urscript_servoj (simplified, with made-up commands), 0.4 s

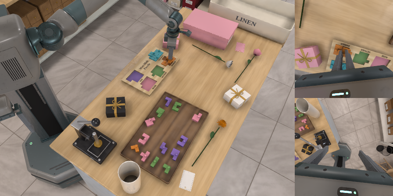R joints 119 15 -85 93 -61 100 -99, 521 2 401, 0 0 -100, 0 -100 0, 128. L joints 59 117 -90 87 107 -64 20, 165 838 67, 0 0 -100, 82 -57 0, 12. Torso joints 766. Base. Camera 1048 244 1142, -51 25 -82, 45 89 0
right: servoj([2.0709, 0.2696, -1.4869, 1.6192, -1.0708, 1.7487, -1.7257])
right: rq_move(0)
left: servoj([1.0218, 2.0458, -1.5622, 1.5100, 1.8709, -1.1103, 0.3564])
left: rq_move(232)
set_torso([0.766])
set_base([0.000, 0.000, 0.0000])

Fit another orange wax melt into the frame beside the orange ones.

left: servoj([1.0234, 2.0390, -1.5797, 1.5107, 1.8684, -1.0919, 0.3590])
left: rq_move(241)
set_base([0.000, 0.000, -0.0002])
